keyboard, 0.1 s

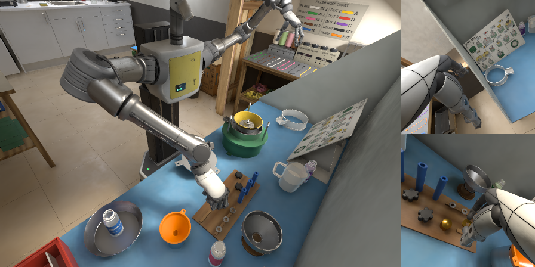R 89 620 356, 0 100 0, 69 0 -72, 9, tips 17 33 122, 18 68 124, 7 47 78, -11 44 69. L 519 267 1180, 0 100 0, -73 0 68, 104, tips 9 10 133, 25 -112 135, 7 -113 135, -11 -113 131. Base. Camera 1464, 4 65 76, 100 -7 0

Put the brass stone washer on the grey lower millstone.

R> r6 w1 e1 x1
